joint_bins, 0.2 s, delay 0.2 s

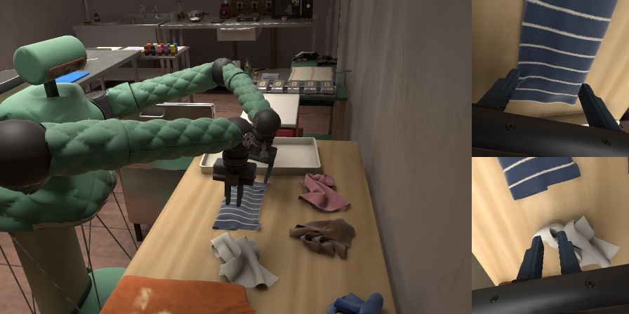R joints -46 131 48 114 117 -76 -32, 683 -271 145, -8 2 -100, 99 -13 -8, 20. L joints 101 26 -99 98 -68 90 -25, 722 -11 76, -24 3 -97, -96 10 24, 82. Torso joints 507. Base. Camera 799 -1165 746, -10 88 -46, 99 9 -4

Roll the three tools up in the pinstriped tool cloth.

140 111 123 137 120 122 127 56 131 125 127 142 115 118 144 248 129 128 128 128
